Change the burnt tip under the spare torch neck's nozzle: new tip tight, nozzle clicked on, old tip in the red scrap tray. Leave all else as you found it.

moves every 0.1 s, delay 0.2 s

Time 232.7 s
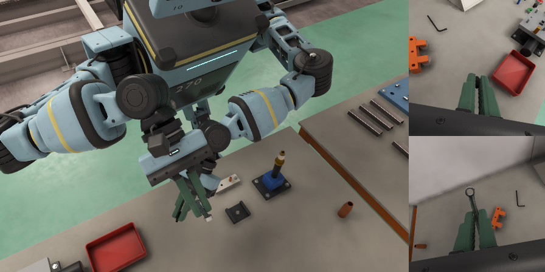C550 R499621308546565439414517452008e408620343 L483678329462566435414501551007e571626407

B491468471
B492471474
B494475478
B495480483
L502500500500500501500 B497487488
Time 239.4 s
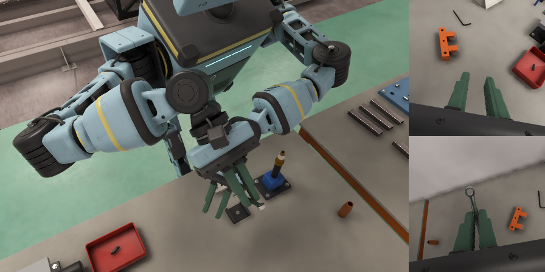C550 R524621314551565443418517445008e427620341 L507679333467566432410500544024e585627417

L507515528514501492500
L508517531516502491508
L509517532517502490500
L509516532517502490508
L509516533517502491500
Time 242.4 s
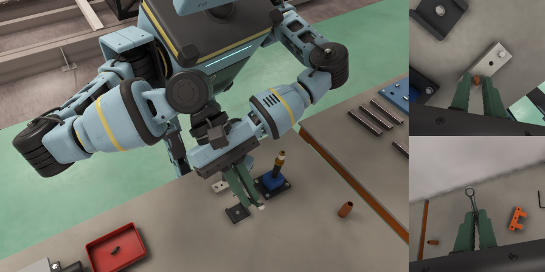C550 R524621314551565443418517445008e427620341 L524713379500600501414500551018e585628417

L500500500500500500481
hold
hold
hold
L500499500
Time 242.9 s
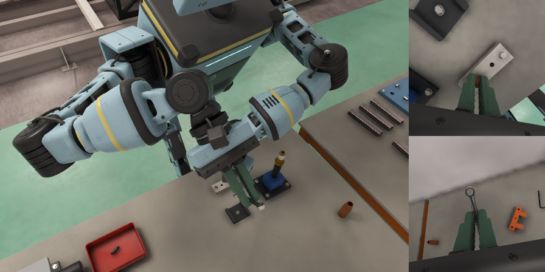C550 R524621314551565443418517445008e427620341 L524713379500600501414500551007e584628417

L500495500
L500488500
L501479500500499500500
L504471500500497500500
L511463500500491500500
L518456499500486500500
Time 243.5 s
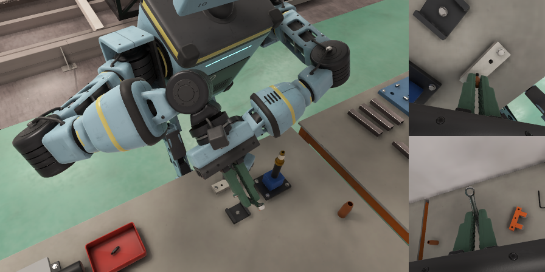C550 R524621314551565443418517445008e427620341 L524706379500600500413500550007e586624418

L522452499501483500500
L523451499501481500500
L523451500500481500500e516471518
L524452499500481500500e514471519
L527456499500481500500e514476519
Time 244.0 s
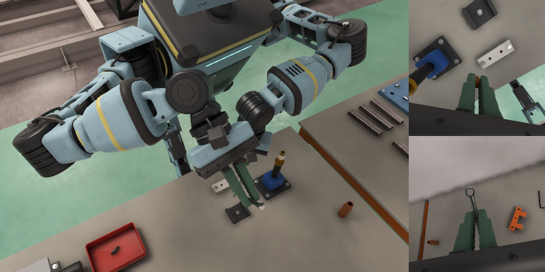C550 R524621314551565443418517445008e427620341 L534682378500600501403500523007e595609426

L531463498501481500500e514482518
L536477498501482500500e517489518
L538491498500484499500e518496516
L528505499500490499500e514501511
L515512499500495500500
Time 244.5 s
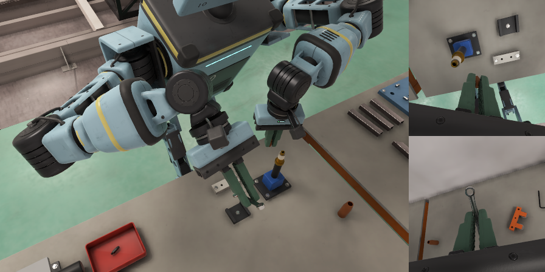C550 R524621314551565443418517445008e427620341 L551663378499600501401500489007e604601435

L505509499
L501503499
hold
hold
L501504501
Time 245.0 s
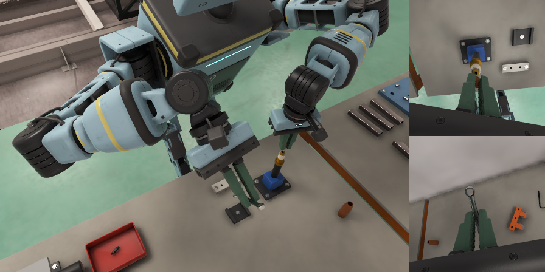C550 R524621314551565443418517445008e427620341 L557667377500600501402500481007e606602437

L501508501
L501508501
L500506501
L500504500499500500500
L500504500
L500504500
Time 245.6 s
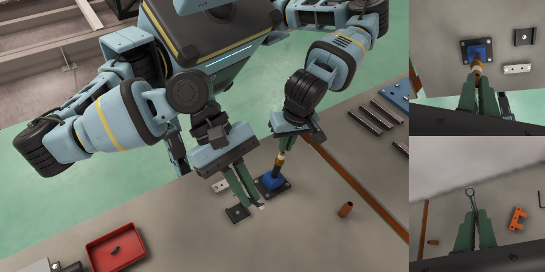C550 R524621314551565443418517445008e427620341 L557670378500600501402500481007e607604436

L500504500
hold
hold
L500502500
L500501500500503500500
L500501500500521500500
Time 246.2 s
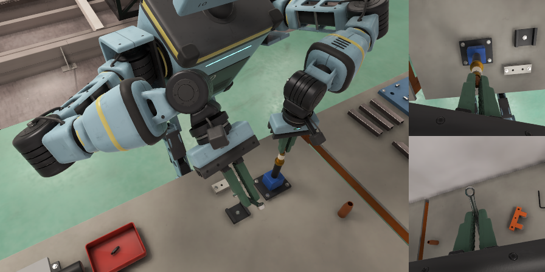C550 R524621314551565443418517445008e427620341 L557671378500600500402500481007e607604436

L500501500500541500500
L500501500500550500500
L500501500500552500500e502508498
L500501500500552500500
L501502500500552500500
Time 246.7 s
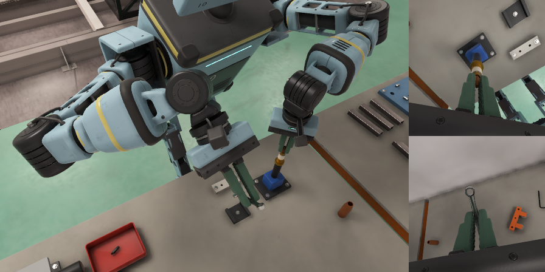C550 R524621314551565443418517445008e427620341 L557671378500600500412500548007e608608436

L501502500500551500500
L501502500500551500500
L501502500500552500500
L501502499500552499500e501505499
L501502499500552500500
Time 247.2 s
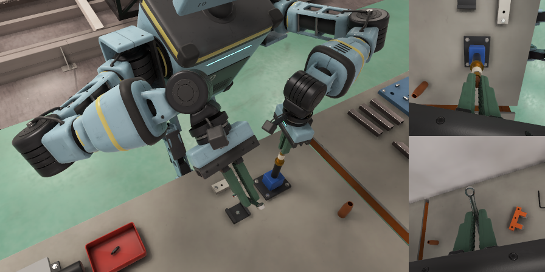C550 R524621314551565443418517445008e427620341 L557671378500600500488500599007e610614435

L501502499500552500500
L501502499500552500500
L501502499499551500500
L501502499499551500500
L501502499500552499500e500504499
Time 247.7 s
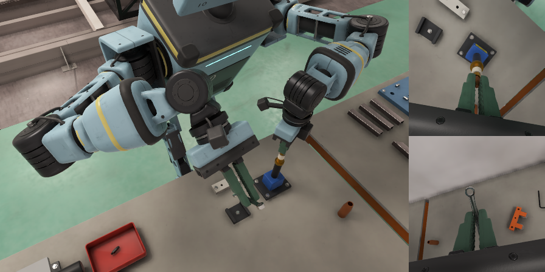C550 R524621314551565443418517445008e427620341 L557671378499600500575500567007e610618434

L501502499500552499500
L501502499500552500500
L501502499500551500500
L501501499500548500500
L501500499500531500500
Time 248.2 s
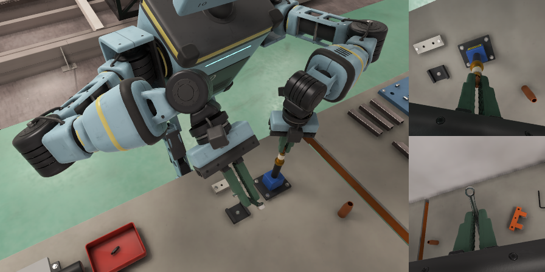C550 R524621314551565443418517445008e427620341 L557671378500600501597500477007e611621434

L501499499
hold
hold
hold
L501500499499500500514
L501500499499500500510
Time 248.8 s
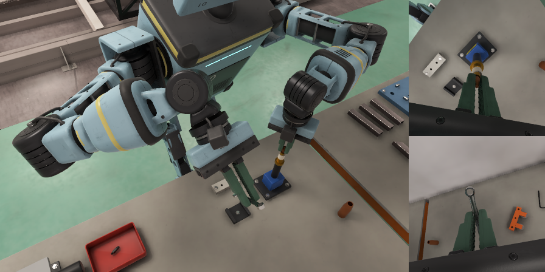C550 R524621314551565443418517445008e427620341 L557671378500600501588501452007e611622434

hold
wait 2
L499501500
L500502500500496500500
L500502500500477500500e499495500
L500501500500457500500
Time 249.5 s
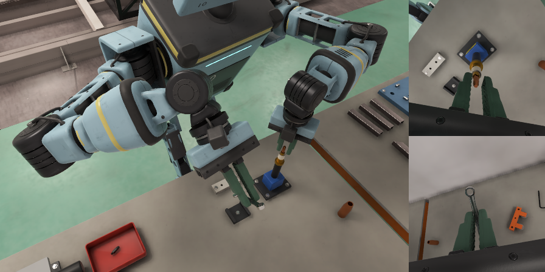C550 R524621314551565443418517445008e427620341 L557671378500600500588500452017e611622434

L499500500500448500500
L500500500501446500500
L500500500500445500500
L500500500500446500500e499492501
L500500500500446501500
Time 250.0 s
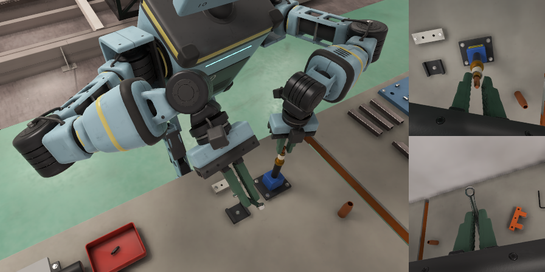C550 R524621314551565443418517445008e427620341 L557672378500600501595500532017e610619434

L500500500500445501500
L500500500500445500500
L500500500500446500500e498490501
L500500500500446500500
L500499500500446500500
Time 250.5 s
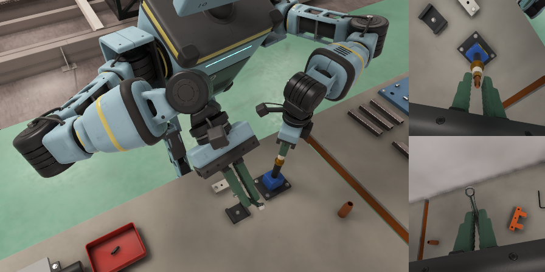C550 R524621314551565443418517445008e427620341 L557672378500600500524500597017e610615435

L500500500500446500500
L500500500500446500500e498490502
L500500500500446500500
L499500500500445500500
L500500501500445500500
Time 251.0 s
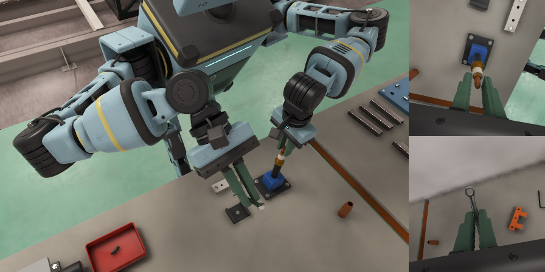C550 R524621314551565443418517445008e427620341 L557672378500600500431500572017e608610435

L500500500499446500500e497487503
L500500500500446500500
L500500500500446500500
L500501500500446500500
L500500500500446500500
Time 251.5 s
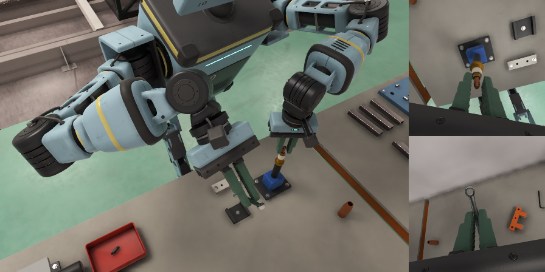C550 R524621314551565443418517445008e426620341 L557672378500600500402500480017e607605436

L500500500500445500500e493486502
L499499500500445500500
L499499500500446500500
L500500500500450500500
L501501500500468500500
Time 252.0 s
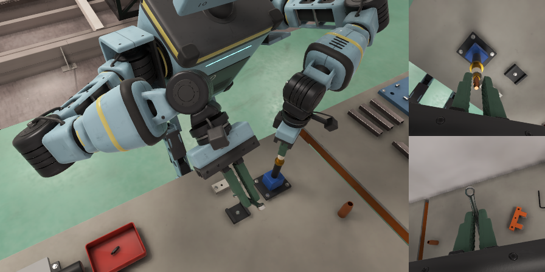C550 R524621314551565443418517445008e427620341 L557672378500600500465500407017e603598437

L500500500500488500500
hold
L500500500500500500483
L500500500
hold
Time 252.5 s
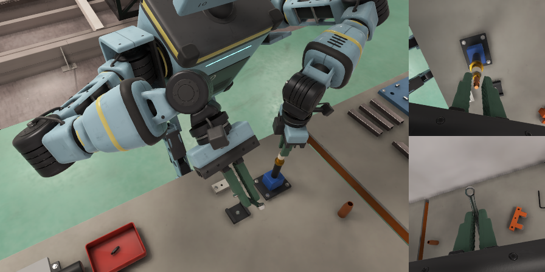C550 R524621314551565443418517445008e427620341 L557672378500600500503500400017e602596437

hold
L500500500500504500500
L500500500500523500500
L500500500500543500500e506510499
L500500499500552501500
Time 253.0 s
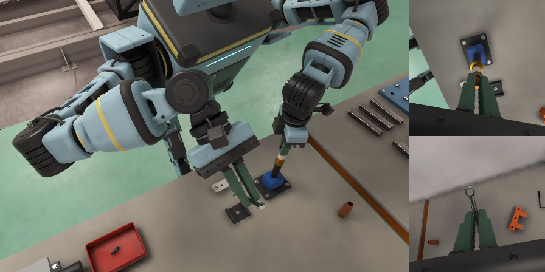C550 R524621314551565443418517445008e427620341 L557672378500600500497500400007e603597437

L500500499500554500500
L500500499500554500500e506511499
L500500499500554500500
L500500499499554500500
L500500499500555501500
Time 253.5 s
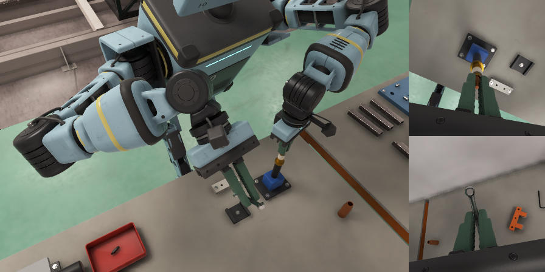C550 R524621314551565443418517445008e427620341 L557672378500600501416501446007e606604436

L500500499500555500500e504510499
L500500499499554500500
L500500499499554500500
L500500499500554500500
L500500499500554500500e502509498
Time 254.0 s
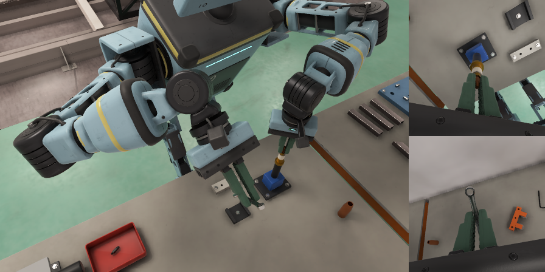C550 R524621314551565443418517445008e427620341 L557672378500600500409500542007e609610435

L500500499500554500500
L500500499500554500500
L500500499500555500500e501506499
L500500499500555500500
L500500499500554500500
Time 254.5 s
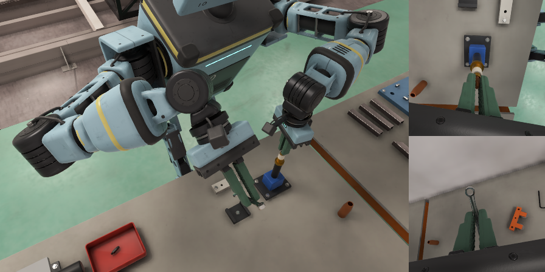C550 R524621314551565443418517445008e427620341 L557672378500600500487500599007e610614435

L500500499500554500500
L500500499500554500500
L500500499500554500500
L500500499500554500500e501504500
L500500500500555500500
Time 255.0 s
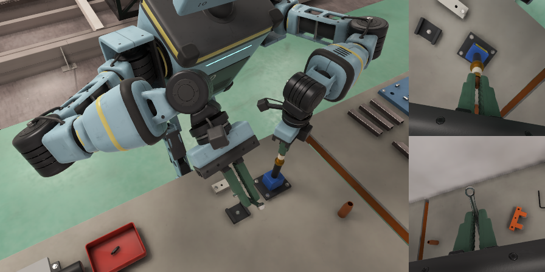C550 R524621314551565443418517445008e427620341 L557672378500600500577500564007e610619434

L501500500500555500500
L501500500500554500500
L501500499500550500500
L501500499500532500500
hold
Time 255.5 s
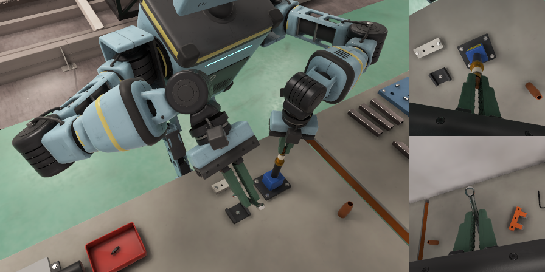C550 R524621314551565443418517445008e426620341 L557672378500600500595501470007e611622434

L501500499500502499500
hold
L501500500500500500514
L501500500500499500510
hold
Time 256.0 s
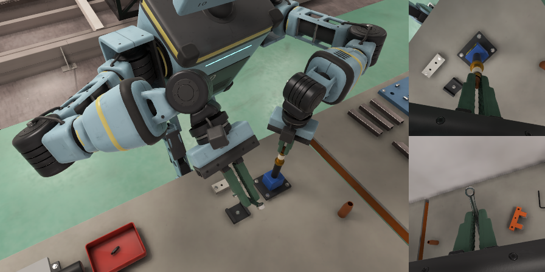C550 R524621314551565443418517445008e427620341 L557672378500600501587500451007e610623433

hold
L499500500500496500500
L500500500500478500500e500494501
L500500500500458500500
L500500500500448500500
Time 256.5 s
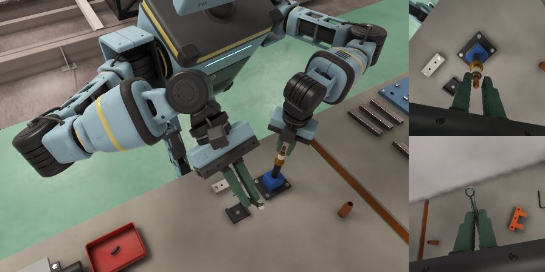C550 R524621314551565443418517445008e427620341 L557672378500600501590501457017e611622434

L500500500500446500500
L500500500500445500500
L500500500500445500500e500493502
L500500500500446500500
L500500500500446500500
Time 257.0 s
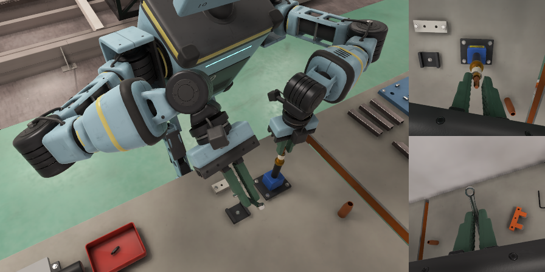C550 R524621314551565443418517445008e427620341 L557672378500600500591500541017e610620434

L500500500500446500500e500493502
L500499500500445500500
L499500500500445500500
L499500500499446500500e500491502
L500500500499446500500
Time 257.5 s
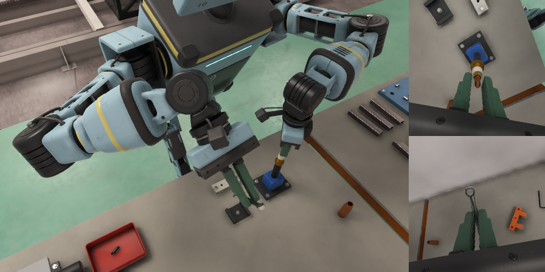C550 R524622314551565443418517445008e427620341 L557672378500600501514499599017e610616434

L501500500500446501500e498490502
L500500500500446501500
L500499500500445500500
L500499500500445500500
L500501500500446500500e496489501
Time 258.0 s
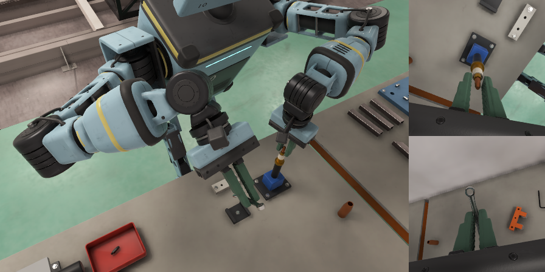C550 R524622314551565443418517445008e427620341 L557672378500600500418500557017e609610435

L500500500500446500500
L500500500500446500500
L500501500500446500500
L499499500500445500500e494486502
L500500500500445500500
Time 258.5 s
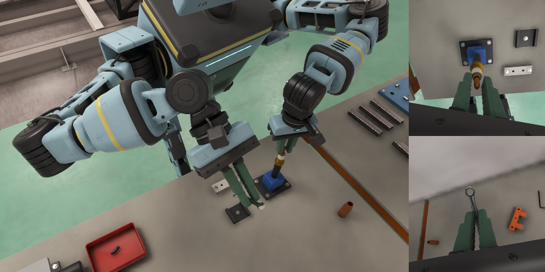C550 R524622314551565443418517445008e427620341 L557672378500600500408500461017e607604436

L500500500500446500500
L500500500500446501500
L500499500500449501500e492486502
L500500500500468500500
hold
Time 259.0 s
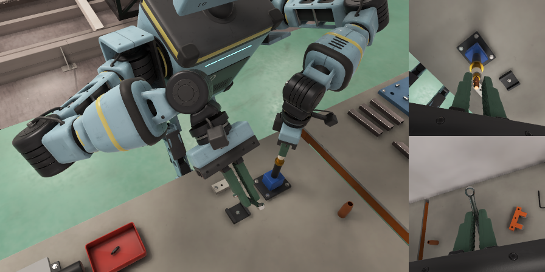C550 R524621314551565443418517445008e427620341 L557672378500600500474500403017e604599437

hold
L500500500500500500483
hold
hold
hold
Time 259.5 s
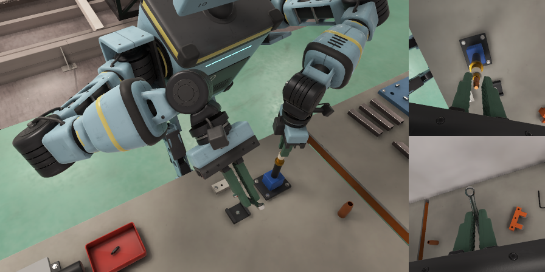C550 R524621314551565443418517445008e427620341 L557672378500600500503500400009e602596437

L500500500500504500500
L500500500500523500500
L500500500500543500500
L500500499500552500500
L500500499500553500500
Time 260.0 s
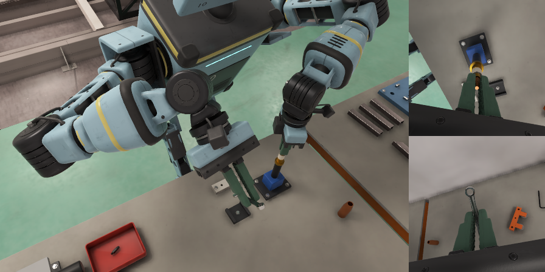C550 R524621314551565443418517445008e427620341 L557672378500600500480500402007e604599437

L500500499500554500500
L500500499500554500500e505510499
L500500499500554500500
L500500499500555500500
L500500499500555500500
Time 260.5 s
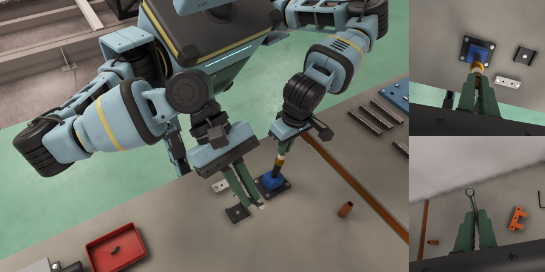C550 R524621314551565443418517445008e427620341 L557672378500600501407500464007e607605436

L500500499500554500500
L500500499500554500500e503507500
L500500499500554500500
L500500499500554500500
L500500499500554500500
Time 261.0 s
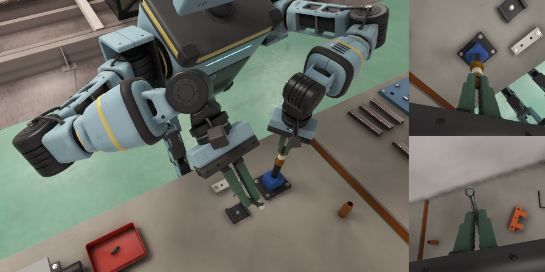C550 R524622314551565443418517445008e427620341 L557672378500600500420500560007e609611435

L500500499500555500500
L501500499500555500500e502506500
L501500499500554500500
L501500499500554500500
L501500499500554500500
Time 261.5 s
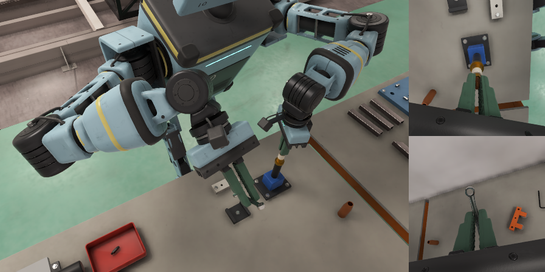C550 R524621314551565443418517445008e426619341 L557672378500600500508500600007e610616434

L501500499500554500500
L501500499500554500500
L501500499500554500500e500503499
L501500499500554500500
L501500499500555500500
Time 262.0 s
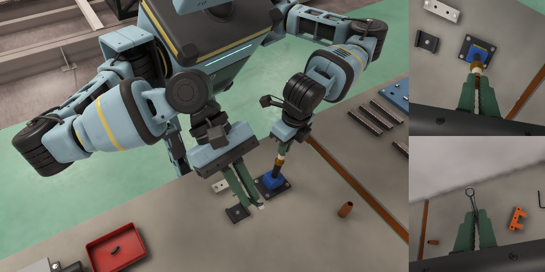C550 R524621314551565443418517445008e426620341 L557672378500600500588500547007e610620434

L501500499500555500500
L501500499500551500500
L501500499500532500500
hold
hold
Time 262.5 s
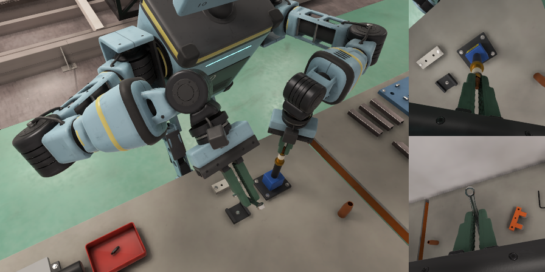C550 R524621314551565443418517445008e427620341 L557672378500600501592501461007e611622434

hold
L500500500500500500500
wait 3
L500500500500500500515
L500500500500500500510
hold
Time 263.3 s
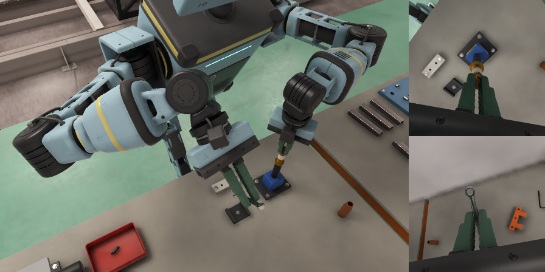C550 R524621314551565443418517445008e427620341 L557672378500600501587501452009e611623433

hold
L500500500500491500500
L500500499500470500500
L501500499500453500500
L500500500500447500500
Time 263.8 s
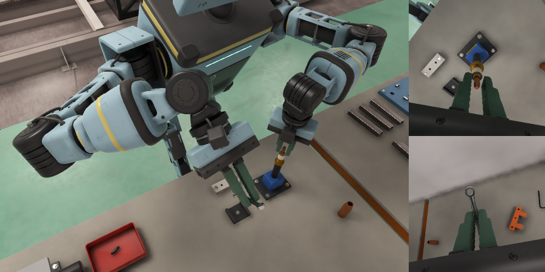C550 R524621314551565443418517445008e427620341 L557672378500600500592501461017e611623434

L500500500500446500500
L500500500500446500500e499491501
L500500500500446500500
L500499500500446500500
L500499500500445500500
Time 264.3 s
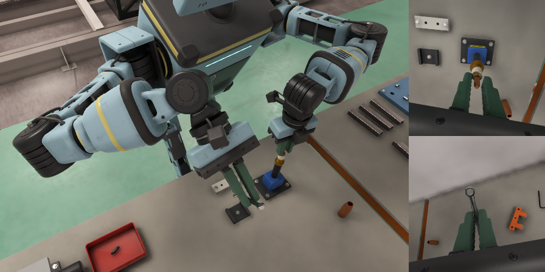C550 R524621314551565443418517445008e427620341 L557673378500600500589500546017e610620434

L500500500500445500500
L499501500500446500500
L499500500500446500500e499490502
L500500500500446500500
L500500500500445500500
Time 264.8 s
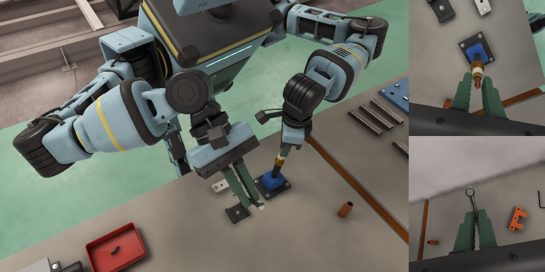C550 R524621314551565443418517445008e427620341 L557673378500600501498499600017e610616434

L500500500499445500500
L500500500499446500500
L500499501500446501500
L500500500500446501500e498490502
L500500500500446500500
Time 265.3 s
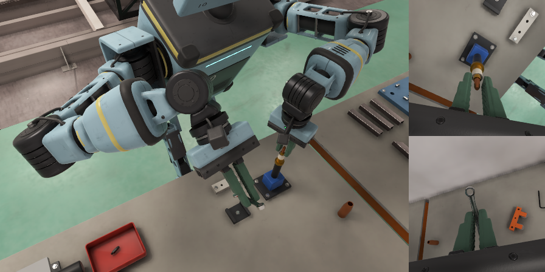C550 R524621314551565443418517445008e427620341 L557672378500600500415500552017e609612435

L500500500500446500500
L500500500500445500500
L500500500500445500500e495488501
L500499500500446500500
L500500500500446500500
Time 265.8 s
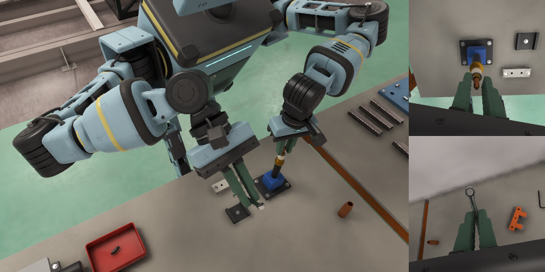C550 R524621314551565443418517445008e427620341 L557673378500600500406500465017e608608436

L500500500500446500500
L500500500500446500500e493487501
L500500500500454501500
L500500500500474501500
hold
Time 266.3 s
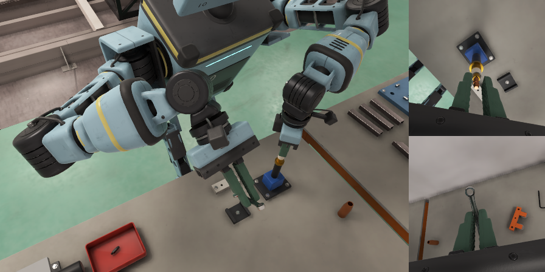C550 R524621314551565443418517445008e427620341 L557672378500600500480500402017e605601436

hold
L500500500500500500483
hold
hold
hold
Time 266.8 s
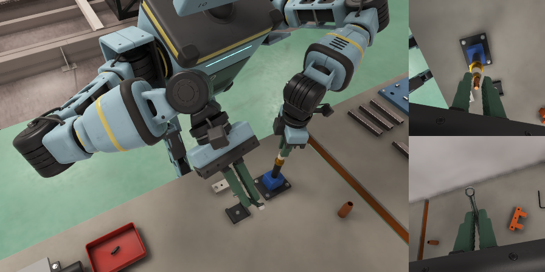C550 R524621314551565443418517445008e427620341 L557673378500600500503500400010e605600437

L500500499500509500500
L500500499500529500500
L500500499500547500500
L500500499500554500500
L500500499499554500500e504509499
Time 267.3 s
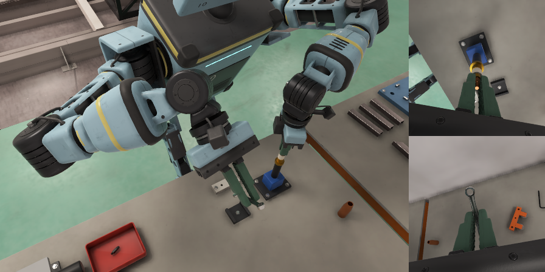C550 R524621314551565443418517445008e427620341 L557673378500600501475500403007e606603436

L500500499499554500500
L500500499499555500500
L500500499499555500500
L500500499499555500500
L500500499500554500500e503509499
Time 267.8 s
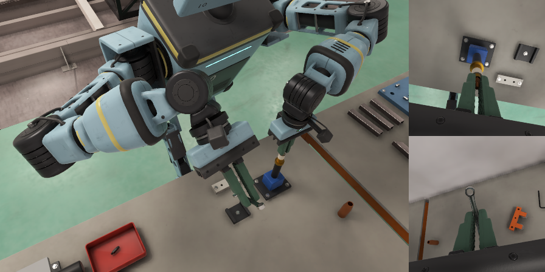C550 R524621314551565443418517445008e427620341 L557673378500600501405500470007e608609435

L500500499500554500500
L500500499499554500500
L500500499499554500500
L500500499500554500500e501506499
L500500499500555500500
